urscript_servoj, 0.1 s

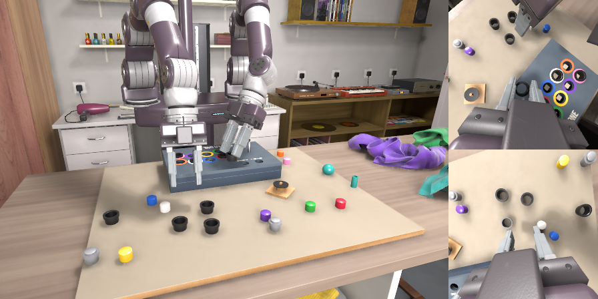R joints -10 31 25 79 -9 30 21, 574 -115 79, 29 -3 -96, -6 -100 1, 42. L joints -11 6 50 86 61 28 -102, 483 16 102, 28 -47 -84, -86 -50 -1, 30. Torso joints 685. Base. Camera 1133 -192 353, -90 26 -34, 28 96 0
servoj([-0.1780, 0.5436, 0.4279, 1.3721, -0.1625, 0.5152, 0.3714]) # right
rq_move(141) # right
servoj([-0.1925, 0.0989, 0.8682, 1.5088, 1.0615, 0.4812, -1.7729]) # left
rq_move(173) # left
set_torso([0.685])
set_base([0.000, 0.000, 0.0000])

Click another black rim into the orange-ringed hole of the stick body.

servoj([-0.1240, 0.7228, 0.3369, 1.1806, -0.0705, 0.6145, 0.1691]) # right
servoj([-0.2523, 0.0499, 0.8983, 1.5392, 1.0579, 0.5183, -1.8308]) # left
rq_move(255) # left
set_base([0.000, 0.000, 0.0001])
